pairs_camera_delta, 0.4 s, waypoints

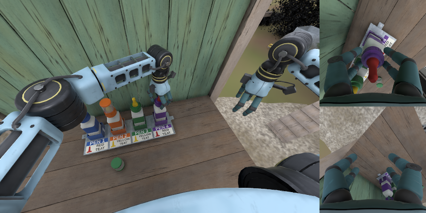R 328 -12 481, 0 61 79, -49 69 -53, 67, tips 19 -42 131, 19 42 131, -19 42 131, -19 -42 131. L 0 -25 573, 1 61 79, 68 57 -45, 46, tips 19 31 131, 19 -31 131, -19 -31 131, -19 31 131. Base. Camera 613, 0 -61 -79

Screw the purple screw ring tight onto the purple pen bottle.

R: position x=+0 y=+0 z=+0 rotation rx=-0.1 ry=+0.0 rz=+0.0 grip=+1 thumb thumb_x=+0 thumb_y=-1 thumb_z=+0 index index_x=+0 index_y=+0 index_z=+0 middle middle_x=+0 middle_y=+0 middle_z=+0 ring ring_x=+0 ring_y=+0 ring_z=+0 | L: position x=+0 y=+0 z=-1 rotation rx=-0.2 ry=-37.5 rz=-48.0 grip=+1 thumb thumb_x=+0 thumb_y=+0 thumb_z=+0 index index_x=+0 index_y=-1 index_z=+0 middle middle_x=+0 middle_y=-1 middle_z=+0 ring ring_x=+0 ring_y=+0 ring_z=+0 | base forward=+0 left=+0 turn_left=+0.0
